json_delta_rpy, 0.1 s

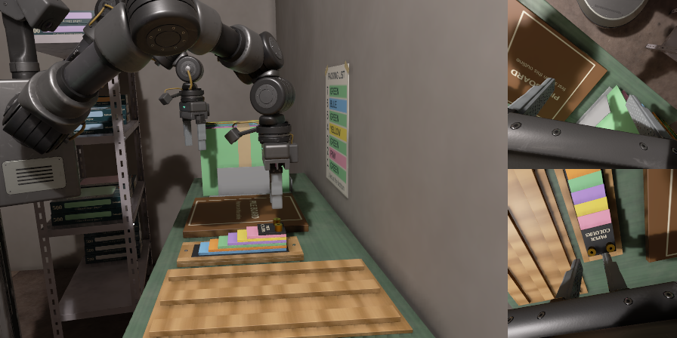R 479 -475 120, 0 0 -100, 42 91 0, 32. L 455 -48 191, 0 0 -100, 0 100 0, 110. Base. Camera 87 -1175 349, 43 88 -20, 89 -45 -4

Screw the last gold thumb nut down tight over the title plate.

{"right": {"position": {"x": -7.8, "y": 8.4, "z": 17.0}, "rotation": {"roll": 0.0, "pitch": -0.1, "yaw": 0.4}, "grip": 0.54}}
